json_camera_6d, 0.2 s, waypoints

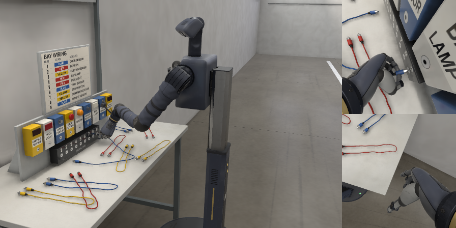R 31 -128 2483, 39 92 -11, -77 38 51, 72, tips 15 -12 123, 15 106 124, 6 43 74, -10 40 67, -22 39 60. L -441 141 2160, -42 57 71, 31 -64 70, 1, tips 17 -35 106, 18 -58 107, 6 -45 63, -10 -44 55, -22 -42 50. Base. Camera 803, 2 -96 -29
{"right": {"position": [0.031, -0.128, 2.483], "rotation": [-0.512, 0.119, -0.851, -0.766, 0.385, 0.515], "gripper": 0.072, "thumb": [0.015, -0.012, 0.123], "index": [0.015, 0.106, 0.124], "middle": [0.006, 0.043, 0.074], "ring": [-0.010, 0.040, 0.067], "little": [-0.022, 0.039, 0.060]}, "left": {"position": [-0.441, 0.141, 2.160], "rotation": [-0.853, -0.514, -0.095, 0.311, -0.645, 0.698], "gripper": 0.001, "thumb": [0.017, -0.035, 0.106], "index": [0.018, -0.058, 0.107], "middle": [0.006, -0.045, 0.063], "ring": [-0.010, -0.044, 0.055], "little": [-0.022, -0.042, 0.050]}, "base": [0.000, 0.000, 0.000]}

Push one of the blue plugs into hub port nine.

{"right": {"position": [0.030, -0.128, 2.483], "rotation": [-0.512, 0.120, -0.851, -0.766, 0.386, 0.515], "gripper": 0.072, "thumb": [0.015, -0.012, 0.123], "index": [0.015, 0.106, 0.124], "middle": [0.006, 0.043, 0.074], "ring": [-0.010, 0.040, 0.066], "little": [-0.021, 0.039, 0.060]}, "left": {"position": [-0.448, 0.136, 2.161], "rotation": [-0.851, -0.516, -0.095, 0.313, -0.644, 0.698], "gripper": 0.000, "thumb": [0.020, -0.055, 0.094], "index": [0.022, -0.039, 0.095], "middle": [0.006, -0.045, 0.063], "ring": [-0.010, -0.043, 0.056], "little": [-0.021, -0.041, 0.051]}, "base": [0.000, 0.000, 0.000]}
